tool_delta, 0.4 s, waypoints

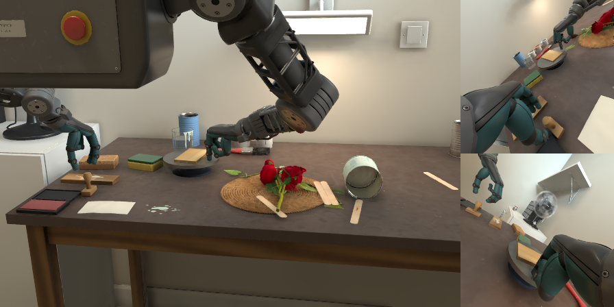R -68 448 1431, -37 89 27, -72 -45 52, 0, tips 21 44 80, 17 47 124, 6 43 75, -10 40 66. L -399 411 1292, 0 100 1, -48 1 -88, 44, tips 15 -17 124, 24 -76 125, 6 -77 125, -10 -40 66. Base. Camera 502, -1 29 96, 100 2 0

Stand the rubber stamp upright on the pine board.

R499498502500500500500t500500500i501495497m500500500r500500500 L507498545500501514501t500500500i500500500m500500499r500500500 B500500500
